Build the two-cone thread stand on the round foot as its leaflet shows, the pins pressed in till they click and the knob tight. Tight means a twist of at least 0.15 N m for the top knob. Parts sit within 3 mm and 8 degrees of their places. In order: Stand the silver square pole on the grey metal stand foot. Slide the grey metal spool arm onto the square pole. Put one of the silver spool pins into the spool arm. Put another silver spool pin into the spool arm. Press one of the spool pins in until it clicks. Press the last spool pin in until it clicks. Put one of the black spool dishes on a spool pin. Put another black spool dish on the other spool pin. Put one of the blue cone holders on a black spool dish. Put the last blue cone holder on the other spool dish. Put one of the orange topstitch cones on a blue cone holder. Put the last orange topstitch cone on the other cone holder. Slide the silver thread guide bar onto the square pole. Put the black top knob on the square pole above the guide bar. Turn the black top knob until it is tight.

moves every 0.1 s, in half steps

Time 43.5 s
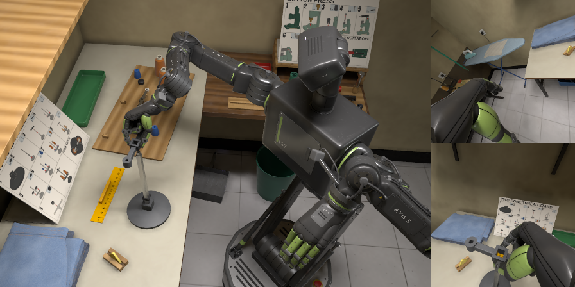C549 R450736453489586450402499520012t516529624i516566625m507545563r490543556l478542551e480716546 L560718363500600501579499561096t515512623i521394624m504394625r487393622l472396602e638705343

R508504501499498502500
R508504501499498502500
R506506501499498502500
R504508502
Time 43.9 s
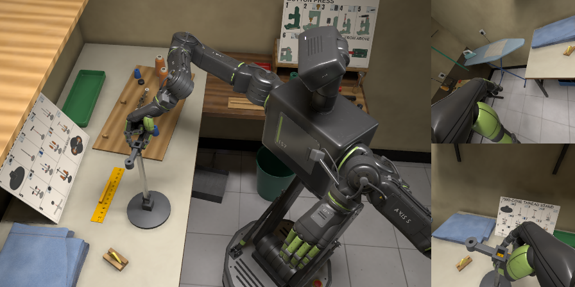C549 R451738453489586450402498519012t516529624i516566625m507545563r490543556l478542551e481717547 L560718363500600501579499561096t515512623i521394624m504394625r487393622l472396602e638705343

R502508501
R502508501
R502508501
R502508501
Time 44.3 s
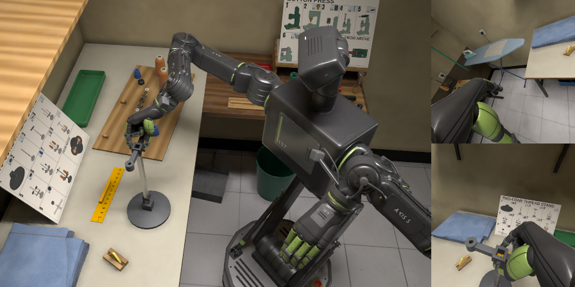C549 R450741453489586450402498519012t516529624i516566625m507545563r490543556l478542551e481718547 L560718363500600501579499561096t515512623i521394624m504394625r487393622l472396602e638705343

R504508502
R504508502
R502508501
R501508503
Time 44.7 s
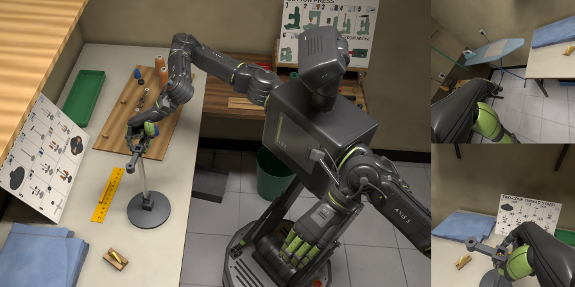C549 R450743453489586449402498519012t516529624i516566625m507545563r490543556l478542551e481718548 L560718363500600501579499561096t515512623i521394624m504394625r487393622l472396602e638705343

R501508503
R502506501
R502506501
R504508502
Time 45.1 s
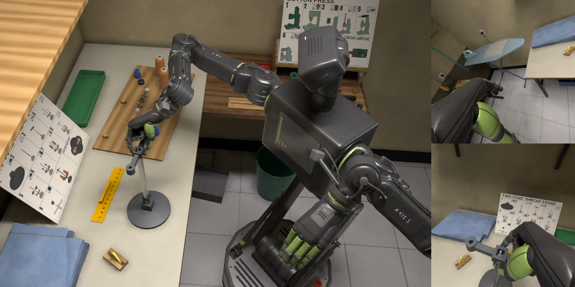C549 R450745453489586450402498519012t516529624i516566625m507545563r490543556l478542551e481719548 L560718363500600501579499561096t515512623i521394624m504394625r487393622l472396602e638705343

R504508502
R502508501
R502508501
R502508501
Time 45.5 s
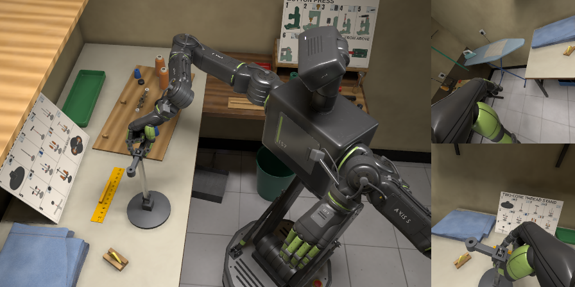C549 R450748453489586449402498519012t516529624i516566625m507545563r490543556l478542551e481720548 L560718363500600501579499561096t515512623i521394624m504394625r487393622l472396602e638705343

R502504501
R504500502
R504498502
hold
hold
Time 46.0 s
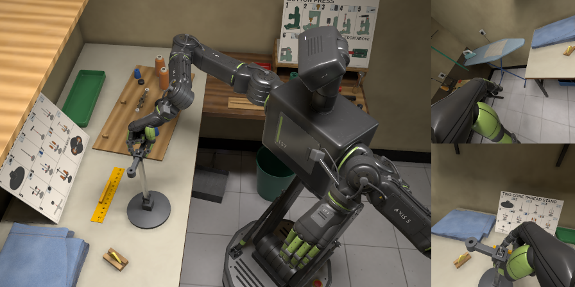C549 R450749453489586450402498519012t516529624i516566625m507545563r490543556l478542551e481720549 L560718363500600501579499561096t515512623i521394624m504394625r487393622l472396602e638705343

R502520501
R502546501
R502562501
R502568501e503512503
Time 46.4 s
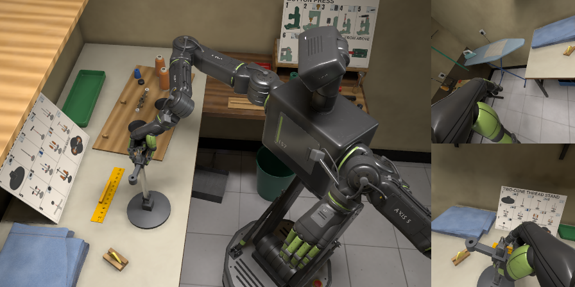C549 R450757453489586450402498519012t516529624i516566625m507545563r490543556l478542551e482722549 L560718363500600501579499561096t515512623i521394624m504394625r487393622l472396602e638705343

R502572501e500514500
R502570501500498500500e499514497
R504572502
R502572501
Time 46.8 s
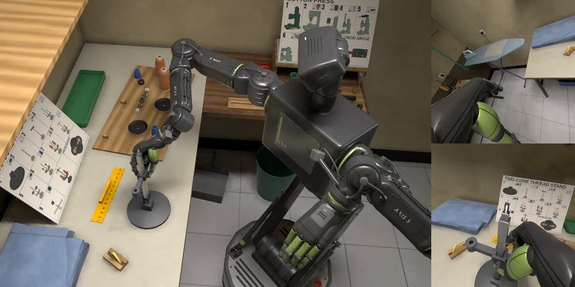C549 R450776453489586450402498518012t516529624i516566625m507545563r490543556l478542551e482726549 L560718363500600501579499561096t515512623i521394624m504394625r487393622l472396602e638705343

R502572501
R502572501
R501572503
R502568501
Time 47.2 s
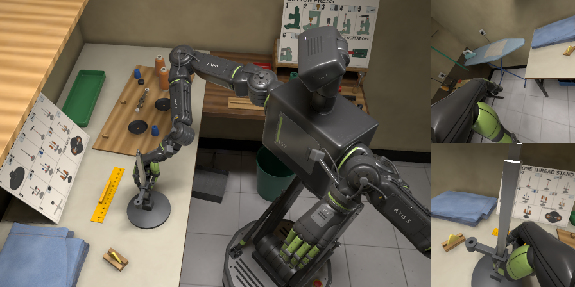C549 R450792453489586450402498518012t516529624i516566625m507545563r490543556l478542551e480731547 L560718363500600501579499561096t515512623i521394624m504394625r487393622l472396602e638705343

R504556502
R504542502e493510486
R502522501
hold
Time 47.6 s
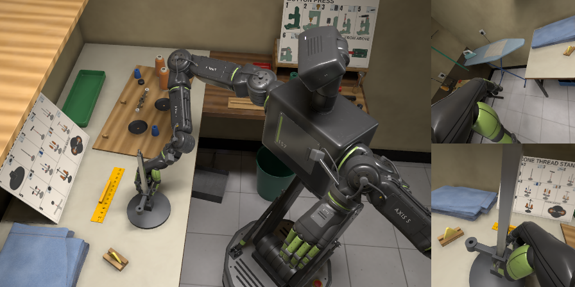C549 R450800453489586450402498518012t516529624i516566625m507545563r490543556l478542551e479734544 L560718363500600501579499561096t515512623i521394624m504394625r487393622l472396602e638705343

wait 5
R502496501
hold
hold
R502498501
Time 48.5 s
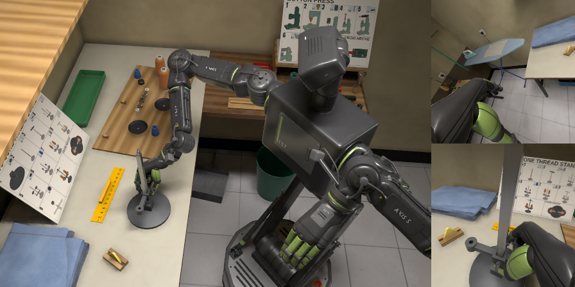C549 R450800453489586450402498518012t516529624i516566625m507545563r490543556l478542551e479734544 L560718363500600501579499561096t515512623i521394624m504394625r487393622l472396602e638705343

R502502501
R502506501
R502508501
R502508501
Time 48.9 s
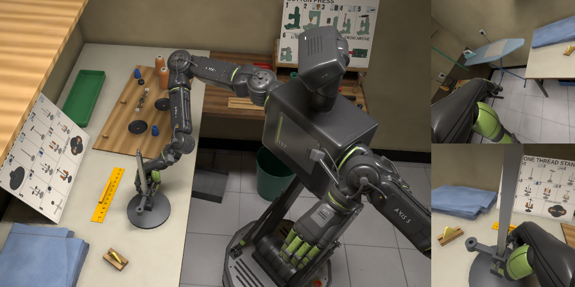C549 R450802453489586450402498518012t516529624i516566625m507545563r490543556l478542551e479734544 L560718363500600501579499561096t515512623i521394624m504394625r487393622l472396602e638705343

R502508501
R504506502
R502496501t500514496i502485496
R502496501
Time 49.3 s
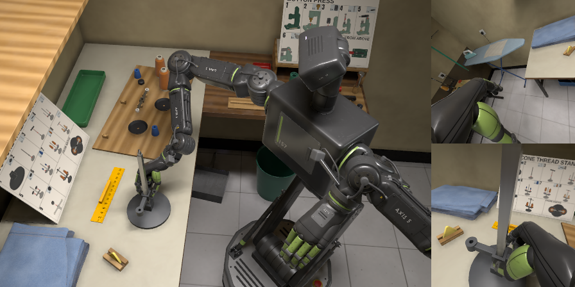C549 R450802453489586450402498518012t516529624i516566625m507545563r490543556l478542551e479734544 L560718363500600501579499561096t515512623i521394624m504394625r487393622l472396602e638705343

hold
hold
hold
hold
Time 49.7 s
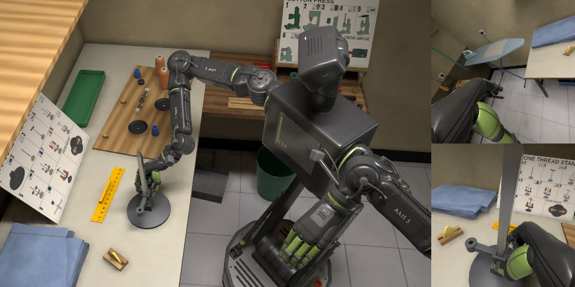C549 R450802453489586450402498518012t516529624i516567625m507545563r490543556l478542551e479734543 L560718363500600501579499561096t515512623i521394624m504394625r487393622l472396602e638705343

Rt500510497i501489497
Rt500503499i500497499
Rt500499500i500501500
Rt500497500i500503500
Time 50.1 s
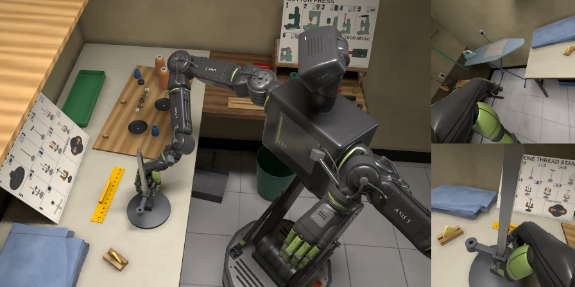C549 R450802453489586450402498518013t515528624i515568625m507545563r490543556l478542551e479734544 L560718363500600501579499561096t515512623i521394624m504394625r487393622l472396602e638705343

Rt500494500i500505500m500500501
Rt500490500i500508500m500499505r500500503l500499501
Rt500493500i500505500m500498507r500499504l501498505
Rm500499507r500498507l500499504
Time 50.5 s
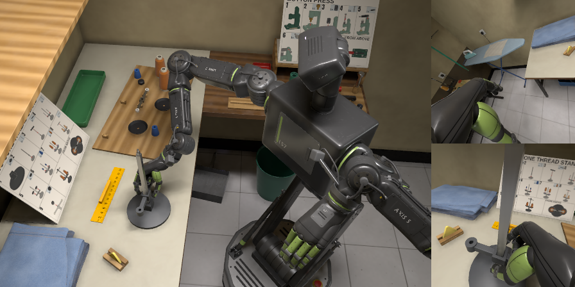C549 R450802453489586450402498518025t515519624i515575625m507543568r490543559l478541552e479734544 L560718363500600501579499561096t515512623i521394624m504394625r487393622l472396602e638705343

Rm500500506r500499504l500499506
Rr500500503
Rr500500502l501499503
hold
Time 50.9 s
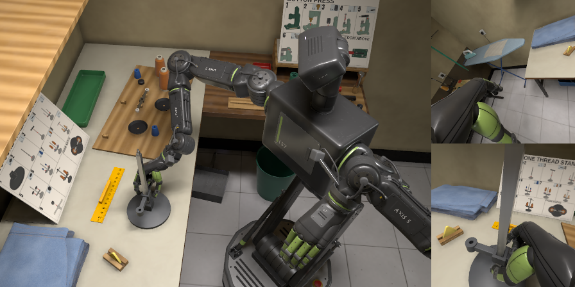C549 R450802453489586450402498518026t515518624i515575625m507543573r490542564l478539558e479734544 L560718363500600501579499561096t515512623i521394624m504394625r487393622l472396602e638705343

Rr500499501l501500501
Rm500500501r500499501l500500501
Rr500499501e506516505
Re511526509
Rr500500501e513530510
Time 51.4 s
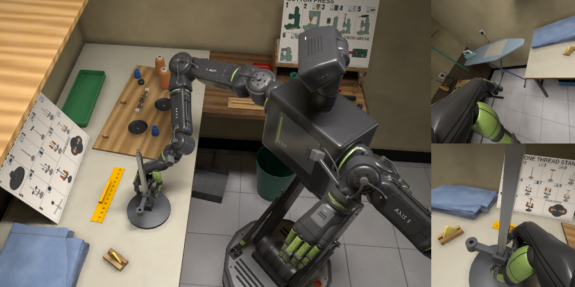C549 R450802453489586450402498518026t515518624i515575625m506543574r490540565l479539560e480737545 L560718363500600501579499561096t515512623i521394624m504394625r487393622l472396602e638705343

R501498503e514530508
Re514528508
Re515530507
Re516534507
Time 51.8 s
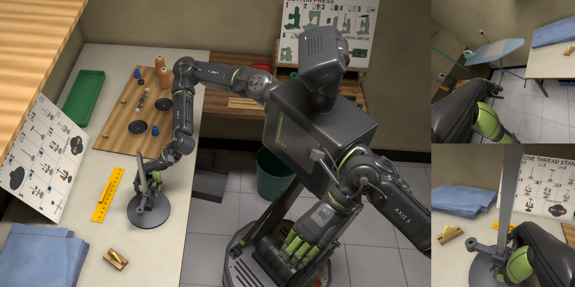C549 R450802453489586450402498518026t515518624i515575625m506543574r490540566l479539560e483744547 L560718363500600501579499561096t515512623i521394624m504394625r487393622l472396602e638705343

Re517536506
R501498503500502500500e518536504
Re520536505
R502498501e521538503
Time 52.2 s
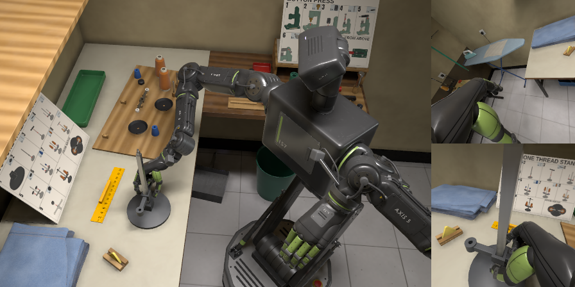C549 R450802453489586450402498518026t515518624i515575625m506543574r490540566l479539560e487751548 L560718363500600501579499561096t515512623i521394624m504394625r487393622l472396602e638705343

Re523542502
Re527546499
R501498503e531550499
Re535552496
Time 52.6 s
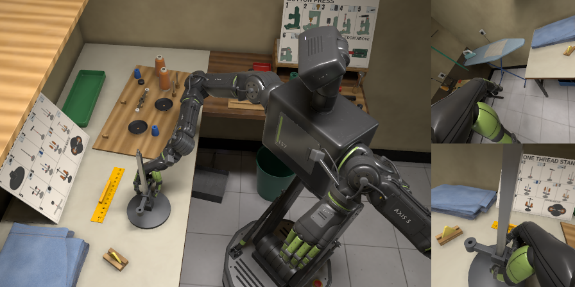C549 R450802453489586450402498518026t515518624i515575625m506543574r490540566l479539560e493761549 L560718363500600501579499561096t515512623i521394624m504394625r487393622l472396602e638705343

Re537556491
Re542560486
R502500501e545564479
R501500503502502501500e550564472
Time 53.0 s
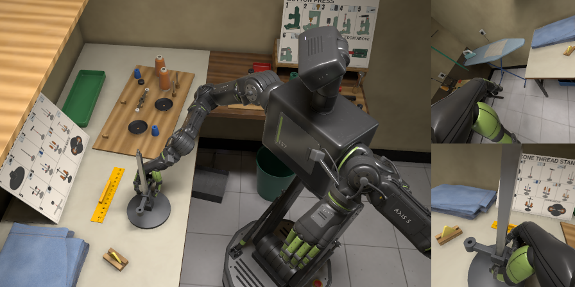C549 R450802453489586450402498518026t515518624i515575625m506543574r490540566l479539560e502774546 L560718363500600501579499561096t515512623i521394624m504394625r487393622l472396602e638705343

Re552564467
Re555562461
R504500502e556562453
Re557556447
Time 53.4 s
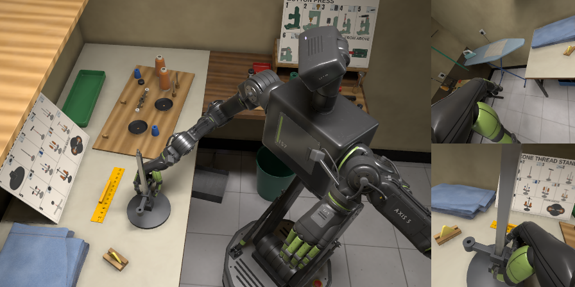C549 R450802453489586450402498518026t515518624i515575625m506543574r490540566l479539560e514787538 L560718363500600501579499561096t515512623i521394624m504394625r487393622l472396602e638705343

Re539538458
R502498501500500500500
hold
R499498502
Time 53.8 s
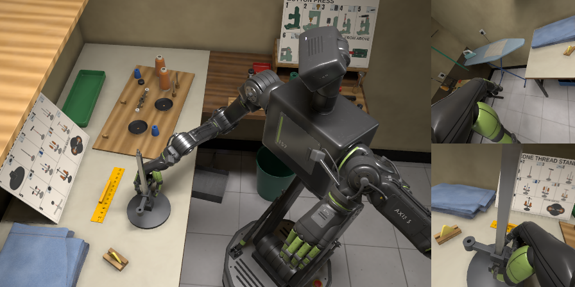C549 R450802453489586450402498518026t515518624i515575625m506543574r490540566l479539560e519792532 L560718363500600501579499561096t515512623i521394624m504394625r487393622l472396602e638705343

hold
R501496503
R506478511
R506458525
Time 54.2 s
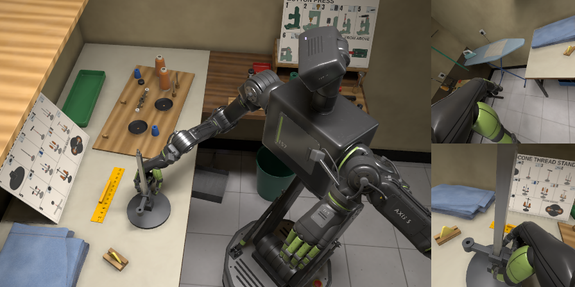C549 R451799455489586450402498518026t515518624i515575625m506543574r490540566l479539560e519792533 L560718363500600501579499561096t515512623i521394624m504394625r487393622l472396602e638705343

R506440545501502498500
R507434562503506497500t500504500i500496500
R500450581507512494500t500501500i500499500
R491478597513516491500t500506499i500494499m500500499r500500499l500500499
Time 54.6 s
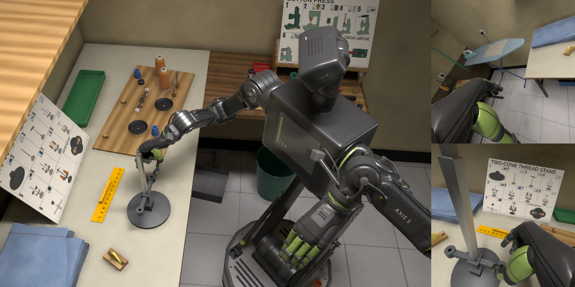C549 R451788470488588454403500525023t515520624i515573625m507543574r490540566l479539560e516787540 L560718363500600501579499561096t515512623i521394624m504394625r487393622l472396602e638705343

R488492604517520488500t500504500i500496500m500501500r499500500l501500500
R489496607517520488500
R491498608516520490500t500502501i500497501r500500501e515472544
R495498608514520489500t500502500i500496500e520474544
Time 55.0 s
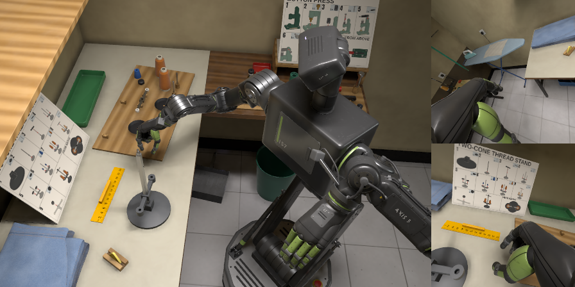C549 R448788493490594467408504539017t516525624i515568626m507544574r490540566l479539560e518782549 L560718363500600501579499561096t515512623i521394624m504394625r487393622l472396602e638705343

R504498607513518491500t500503500
R509500605513516491500i500496499
R516502606513516491500t500508499i501491498m500500498r500500498l500500498
R518502605512514492500t499500500i500499500m500499500r500500499l499500500
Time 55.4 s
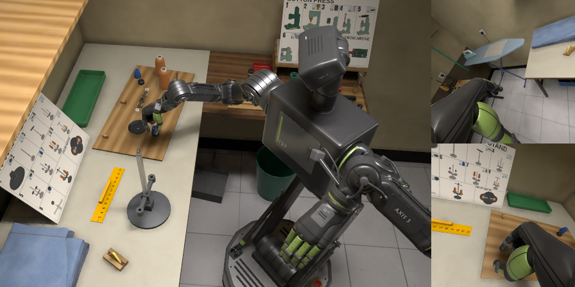C549 R450789517493597476414506550007t516530624i516561624m507544573r490540565l479539559e526779557 L560718363500600501579499561096t515512623i521394624m504394625r487393622l472396602e638705343

R520502606512514492500t500505499i500496499m500499499r500500499l500500499
R520502606512514492500t500498501i499504501m500500501r500500501l500500501
R521502604510514492500t500499501
R521502604510514492500
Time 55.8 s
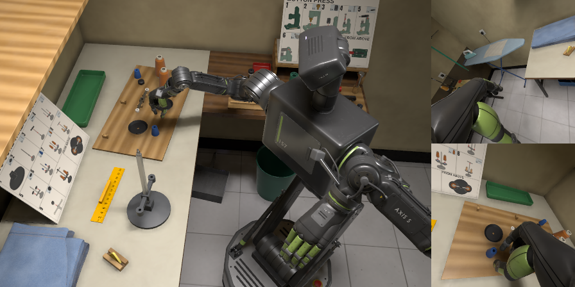C549 R454789541497599484420507559010t515529625i515564625m507544574r490540566l478539560e535777561 L560718363500600501579499561096t515512623i521394624m504394625r487393622l472396602e638705343

R521502604511514494500
R519502603511514494500e533484519
R521502604512514492500i500501500
R519502603512512492500
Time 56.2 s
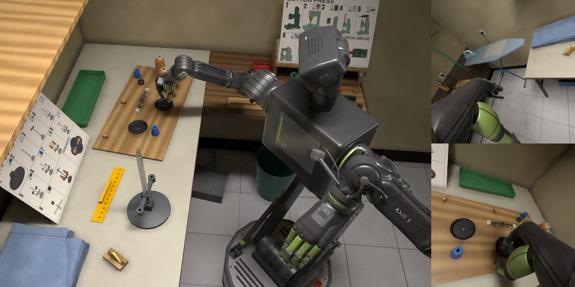C549 R457790564501600493427506568011t515528625i515565625m507544574r490540566l478539560e543774565 L560718363500600501579499561096t515512623i521394624m504394625r487393622l472396602e638705343

R519502603510512492500
R519502603510514492500
R519502603512514492500
R519502603512514492500
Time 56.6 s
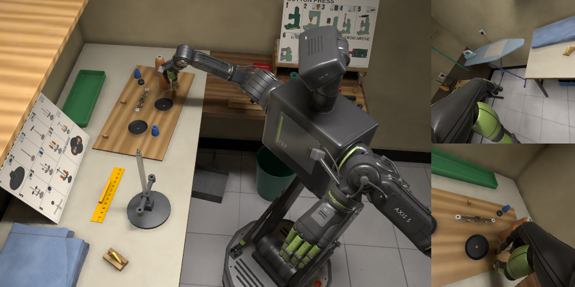C549 R461791587507600500434504575011t515528625i515565625m507544574r490540566l478539560e546771568 L560718363500600501579500561096t515512623i521394624m504394625r487393622l472396602e638705343

R521502604512514492500e508476517
R520502601511512494500e503474517
R520502597511512494500
R517500589510512493500
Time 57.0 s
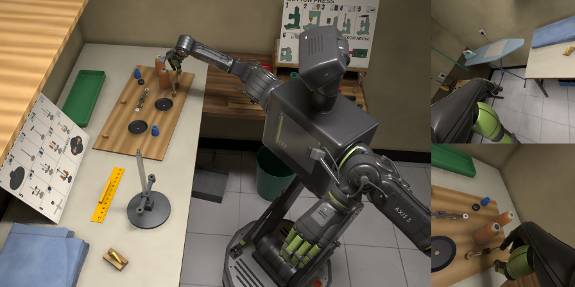C549 R465792610512599506442502581011t515528625i515565625m507544574r490540566l478539560e546766571 L560718363500600500579500561096t515512623i521394624m504394625r487393622l472396602e638705343

R512500569509510495500
R509500548506506496500
R504500524
R502498505503502499500
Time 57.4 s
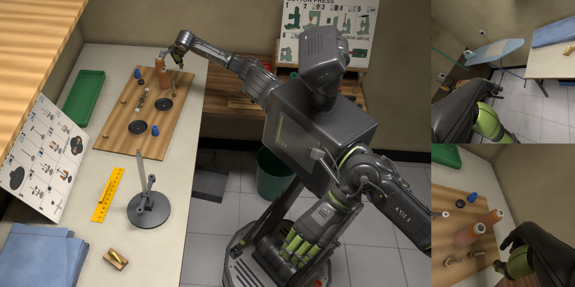C549 R466793619515599509445501583011t515528625i515565625m507544574r490540566l478539560e544763572 L560718363500600500579500561096t515512623i521394624m504394625r487393622l472396602e638705343

hold
R500496496502500501500
hold
R499500497
